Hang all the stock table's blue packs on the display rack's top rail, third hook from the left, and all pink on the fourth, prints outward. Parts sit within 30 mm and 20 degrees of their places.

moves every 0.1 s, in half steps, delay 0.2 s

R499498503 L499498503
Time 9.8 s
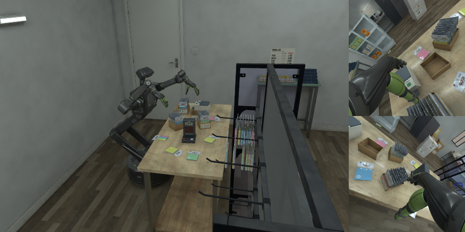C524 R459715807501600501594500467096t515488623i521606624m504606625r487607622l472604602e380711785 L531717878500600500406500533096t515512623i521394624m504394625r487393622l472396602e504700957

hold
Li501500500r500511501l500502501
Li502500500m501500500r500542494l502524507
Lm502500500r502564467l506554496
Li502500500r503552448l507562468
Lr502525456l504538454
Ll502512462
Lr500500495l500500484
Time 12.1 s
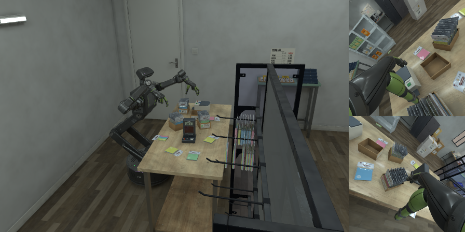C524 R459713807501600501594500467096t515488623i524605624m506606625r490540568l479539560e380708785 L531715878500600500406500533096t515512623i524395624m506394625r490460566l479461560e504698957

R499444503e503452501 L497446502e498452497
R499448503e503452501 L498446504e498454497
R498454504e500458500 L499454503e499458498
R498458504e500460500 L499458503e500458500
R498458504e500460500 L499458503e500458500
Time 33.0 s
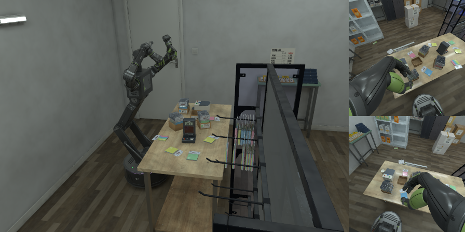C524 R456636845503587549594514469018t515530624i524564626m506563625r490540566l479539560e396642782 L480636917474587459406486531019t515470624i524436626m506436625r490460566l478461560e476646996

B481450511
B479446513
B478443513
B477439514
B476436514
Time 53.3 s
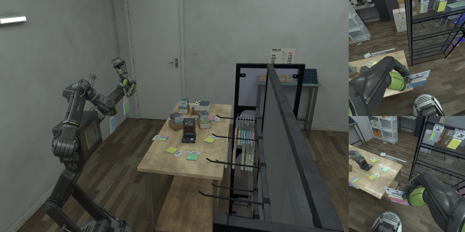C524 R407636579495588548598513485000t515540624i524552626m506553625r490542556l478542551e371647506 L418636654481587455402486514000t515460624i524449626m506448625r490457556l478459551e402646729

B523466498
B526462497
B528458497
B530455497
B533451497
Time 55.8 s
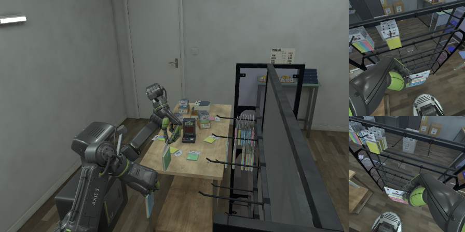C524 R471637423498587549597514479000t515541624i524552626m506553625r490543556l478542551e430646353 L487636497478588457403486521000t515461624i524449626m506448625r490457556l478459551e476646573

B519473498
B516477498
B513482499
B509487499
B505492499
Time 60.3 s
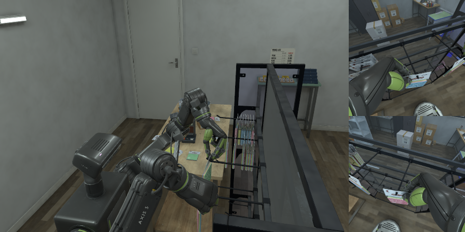C524 R511630401500587549596514475000t515541624i523551626m506554625r490543556l478542551e449640346 L525630457477587458404486525000t515460624i524450626m507447625r490457556l478459551e495641533

hold
hold
hold
Rt502509497i499495498m499494498
hold
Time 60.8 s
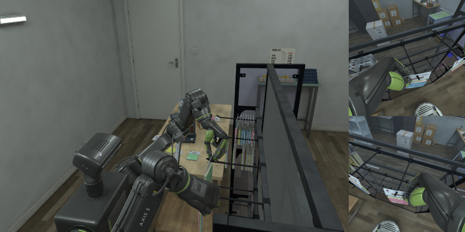C524 R511630401500587549596514475000t515541624i524552626m506554625r490543556l478542551e449640346 L525630457477587458404487525000t515460624i524450626m507447625r490457556l478459551e495641533

hold
hold
R498498500
R504500499500502498500 L502500500500498500500
R511502495499506496500 L510504498500494498500
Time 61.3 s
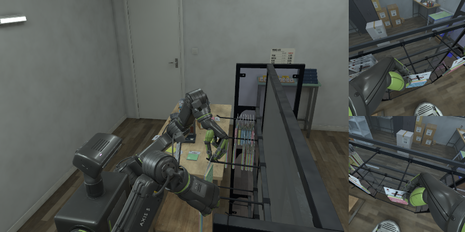C524 R511630401500587549596514475000t515540624i524552626m506553626r490543556l478542551e449640346 L525630457477587458404487525000t515460624i524450626m507447625r490457556l478459551e495641533

R521502493499516494500 L521504495499484494500
R529500491498526490500 L529502493499474488500
R533498493495530487500 L533498491499470486500e493488497
R533500493495528489500 L535498490497472488500t503489496
R539500489496518493500 L539500489498482492500
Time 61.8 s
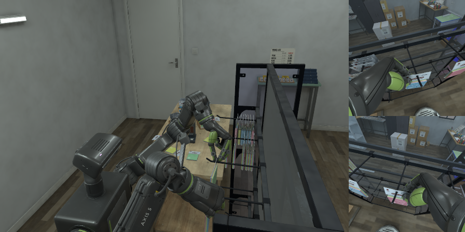C524 R517631399511588546592508462000t515540624i524552626m506553626r490543556l478542551e450640347 L532631456488588455401492511000t515460624i524450626m507447625r490457556l478459551e494640532

R546502488 L544502488
R550502485e518498518 L550502487
R550502485e517498519 L550502487
R538498487 L539500489
R524498490 L524498490
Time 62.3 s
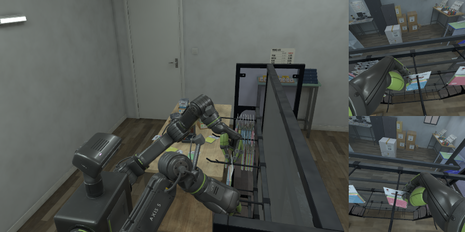C524 R530632396520588543588504452000t515540624i524551625m506553626r490543556l478542551e454639351 L545632452496588453400496501000t516460624i524450626m507447625r490457556l478459551e496640526

R509498494 L509498496
hold
hold
R498498498 L498498498
hold
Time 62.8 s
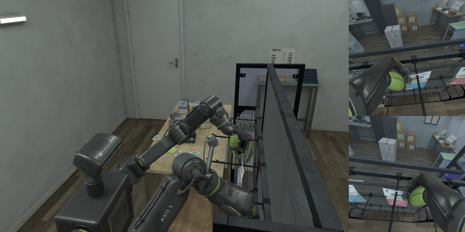C524 R535632395520588543588503452000t515540624i524551625m506553626r490543556l478542551e455639353 L550632451497588453400497501000t516460624i524449626m507447625r490457556l478459551e497640524

Rt501508497i499497498m500496497 Lt502492497i499504498m499504498
R494498499t500503499i500499500m500498499 L494498499t501497499i500502499m500502499
R490498500t500499500i500501500m500501500 L490498500t500501500i500499500m500499500
R488498501t500497500i500503500m500503500 L488498501t500503500i500497500m500497500
R488496501t500495500i500505500m500505500 L488496503t500505500i500495500m500495500
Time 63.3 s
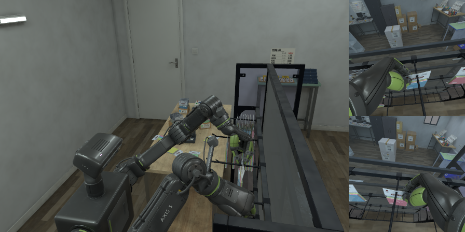C524 R535632395520588543588503452000t515540624i524552626m506554626r490543556l478542551e455639352 L550632451497588453400497501000t516461624i525449626m507447625r490457556l478459551e497640524

R489490496t500489500i501514500m500510500r500499504l500499501 L493490506t500511500i499488499m500490500r500500503l501502502
R490484490t500493500i500510500m500508500l501498505 L497484513t500508500i499489500r500500504l501502505
R488478484r500497504l500499504 L497476521t499504500r500501504l501502505
R482474482i499501500r500499505l500499503 L492472526i500498500r500503504
R455478490500494502500r500499505l501498503 L462476533500504502500r500503504
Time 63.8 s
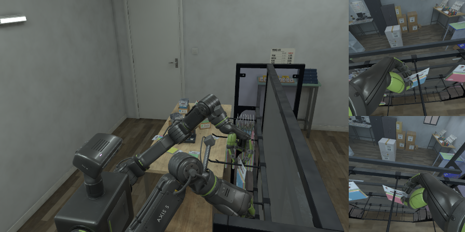C524 R533630393520588543588503452018t515530624i524564625m506563626r490542560l478540554e454638352 L548630453497588453400497501019t516471624i524437625m507437625r490457559l479461554e496639525

R422484501503488503500l501498503 L429486539501510506500l500500502e483498545
R404490511503486505500m501500500 L408492539501512506500r500500502e479502554
R399496515501486506500r500500501l500500501 L402496538501512506500r500500502l500500502
R402504518501486506500r500500501l500501501e464508469 L404504536501510506500r500500502
R406508519501484506500e464508469 L405508534501510506500l500500502
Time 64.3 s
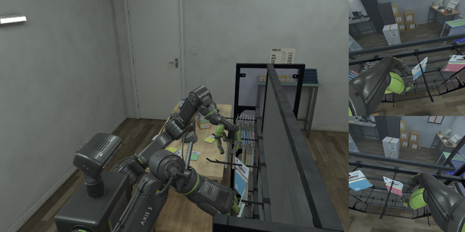C524 R516626392514588545591506459019t515530624i524564626m506564626r490540565l479538558e446639345 L533626462491588454400494507019t515470624i524436625m507436625r490460564l479461558e491638536

R408514521502484508500l500501501e467512473 L407516531502512508500
R409520524504486507500 L409520531502512508500
R415522525503488505500 L414520528501510506500
R421518522501488506500 L420518526499508504500
R438514516501490504500 L437514520501508504500
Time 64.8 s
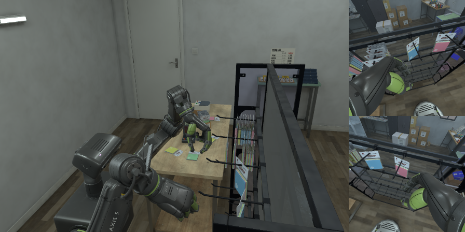C524 R491630398504587548595511472019t515530624i524564626m507564626r490540566l478539559e437643337 L508630471482588456402489517019t515470624i524436625m507436625r490460566l478461560e487642548

R458510512501492504500 L456510514501506504500
R477506507 L477504505
L492500502
R498498500
hold
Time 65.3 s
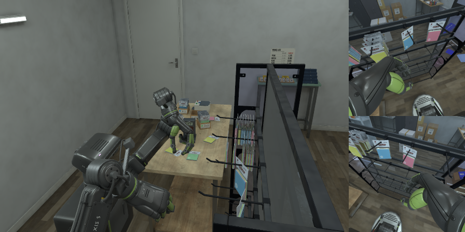C524 R479634401499587549597514478019t515530624i524564626m507564626r490540566l478539559e434644335 L495633475478588457403486521019t515470624i524436625m507436625r490460566l478461560e485644552

hold
B499502500
B496507500
B492512501
B488517501
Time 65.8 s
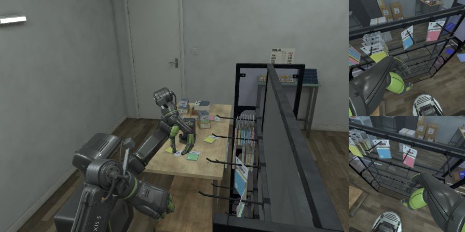C524 R479634401498587549596514478019t515530624i524564626m507564626r490540566l478539559e434644337 L495633475478588457403486521019t515470624i524436625m507436625r490460566l478461560e484644554

B485522501
B482527501
B479531502
B476535502
B474539502
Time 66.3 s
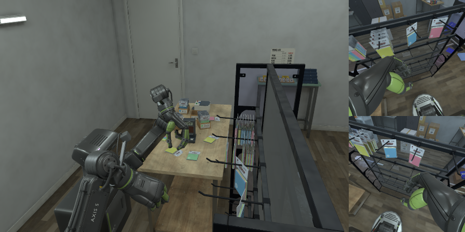C524 R474633415498587549597514478019t515530624i524564626m507564626r490540566l478539559e429644351 L490633488478588457403486521019t515470624i524436625m507436625r490460566l478461560e478644569

B472543503
B469547503
B467550503
B465553503
B462555503
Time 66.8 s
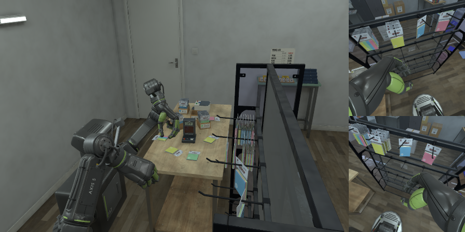C524 R464633441498587549597514479019t515530624i524564626m507564626r490540566l478539559e420644378 L480633515479588457403486520019t515470624i524436625m507436625r490460566l478461560e467644596

B461557503
B461559503
B460560503
B459561503
B459562504
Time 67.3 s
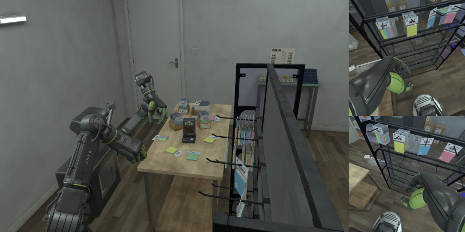C524 R451633476497587549597514480019t515530624i524564626m507564626r490540566l478539559e407644413 L465633550479588456403486519019t515470624i524436625m507436625r490460566l478461560e451644631

B459562504
B459560503
B459560503
B460559503
B463556503
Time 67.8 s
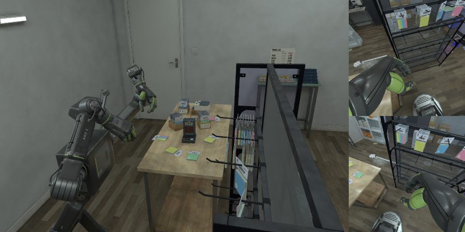C524 R436633515496587549597514482019t515530624i524564626m507564626r490540566l478539559e393644450 L450633589480587456403486517019t515470624i524436625m507436625r490460566l478461560e434644669

B464554503
B466552503
B467549503
B469546503
B472542502
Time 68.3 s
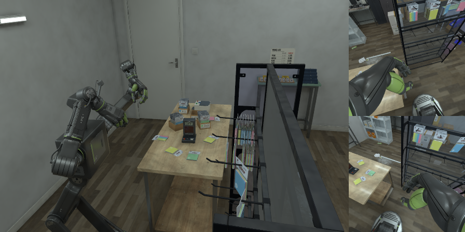C524 R422633548496587549597514483019t515530624i524564626m507564626r490540566l478539559e380644483 L435633623480587456402486516019t515470624i524436625m507436625r490460566l478461560e420644702

B475538502
B477534502
B480530502
B483525501
B487520501
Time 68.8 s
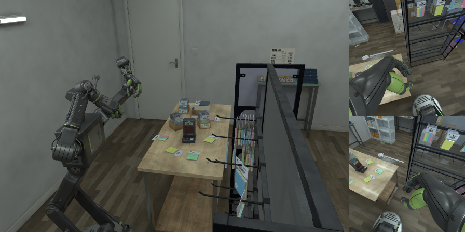C524 R412633572496587548598514484019t515530624i524564626m507564626r490540566l478539559e371644505 L425633647481587455402486515019t515470624i524436625m507436625r490460566l478461560e409644725

B490515501
B493510501
B496505500
B499503500
B500505500
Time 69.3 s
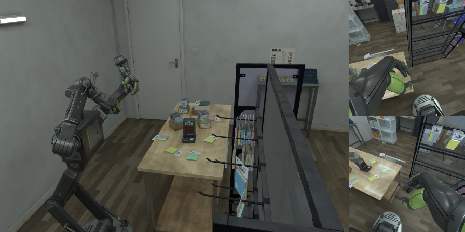C524 R408633582495587548598514484019t515530624i524564626m507564626r490540566l478539559e368644513 L420633657481587455402486515019t515470624i524436625m507436625r490460566l478461560e405644733

B499511501
B497517501
B497522501
B496527501
B495532502
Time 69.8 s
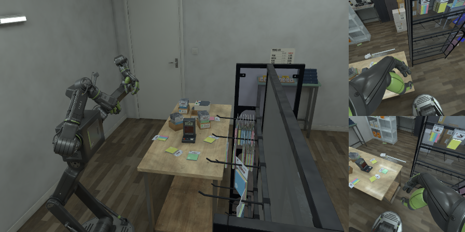C524 R409634586495587549598514484019t515530624i524564626m507564626r490540566l478539559e368644520 L421633661481588456402486515019t515470624i524436625m507436625r490460566l478461560e405645740

B495537502
B495541502
B494545502
B493549502
B492553502
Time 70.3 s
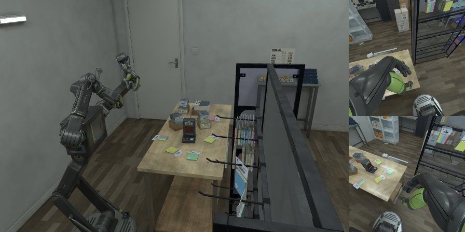C524 R409633607495587549598514485019t515530624i524564626m507564626r490540566l478539559e370644541 L421633681481588456402486514019t515470624i524436625m507436625r490460566l478461560e404644761

B492556503
B491559503
B491561503
B491563503
B491564503
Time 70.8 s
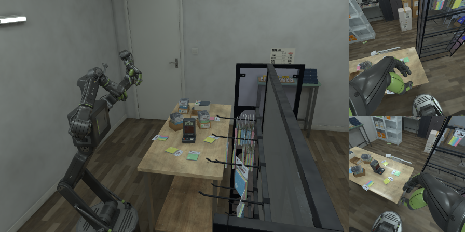C524 R410633638494587549598514486019t515530624i524564626m507564626r490540566l478539559e371644573 L420633713482588455402486513019t515470624i524436625m507436625r490460566l478461560e403644793

B491565503
B491566504
B491565504
B490565503
B490565503
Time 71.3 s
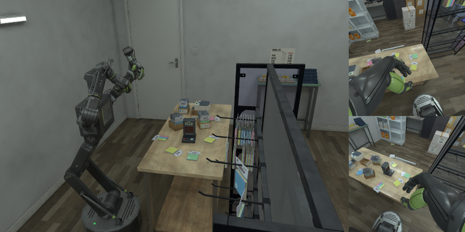C524 R410633675494587548598514487019t515530624i524564626m507564626r490540566l478539559e372644609 L420633750482588455402486512019t515470624i524436625m507436625r490460566l478461560e402644829

B491563503
B492560503
B492558503
B492556503
B492552502
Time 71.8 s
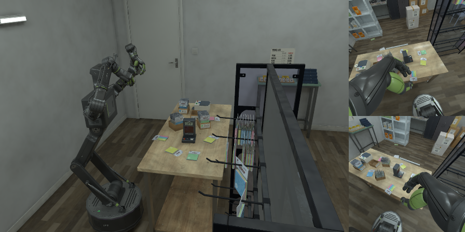C524 R410633711493587548598514488019t515530624i524564626m507564626r490540566l478539559e373644643 L419633786483587455402486511019t515470624i524436625m507436625r490460566l478461560e400644864

B493549502
B494546502
B494541502
B495537502
B496532502
